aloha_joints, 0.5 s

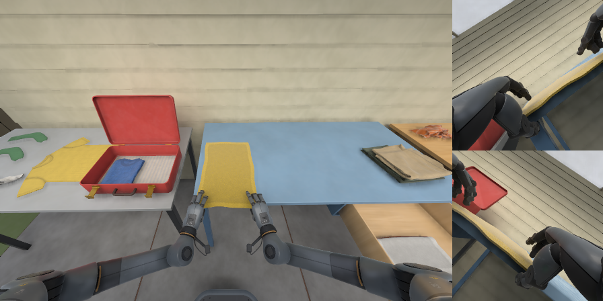R joints 17 48 -78 86 -83 -59 141, 489 -122 826, 75 14 -65, 63 13 76, 57, tips 17 14 124, 29 101 125, 6 74 125, -15 74 121. L joints 14 45 -75 85 -85 -59 140, 485 107 823, 76 -14 -64, -63 9 -77, 61, tips 17 -15 124, 27 -81 125, 6 -104 125, -15 -72 121. Torso joints 747. Base. Head 0 43. Camera 133 0 1507, 73 0 -68, 0 -100 0
[0.240, 0.778, -1.305, 1.475, -1.484, -1.030, 2.439, 0.63, 0.017, -0.015, 0.124, 0.027, -0.081, 0.125, 0.006, -0.104, 0.125, -0.015, -0.072, 0.121, 0.290, 0.837, -1.360, 1.493, -1.454, -1.036, 2.454, 0.60, 0.017, 0.014, 0.124, 0.029, 0.101, 0.125, 0.006, 0.074, 0.125, -0.015, 0.074, 0.121, 0.747, 0.000, 0.000, 0.000, 0.000, 0.750]

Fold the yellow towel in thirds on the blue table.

[0.237, 0.788, -1.301, 1.496, -1.476, -1.028, 2.425, 0.54, 0.017, -0.019, 0.124, 0.025, -0.071, 0.125, 0.006, -0.104, 0.125, -0.014, -0.063, 0.121, 0.286, 0.850, -1.355, 1.517, -1.448, -1.034, 2.441, 0.50, 0.017, 0.019, 0.124, 0.029, 0.103, 0.125, 0.006, 0.065, 0.125, -0.015, 0.064, 0.121, 0.747, 0.000, 0.000, 0.000, -0.001, 0.750]
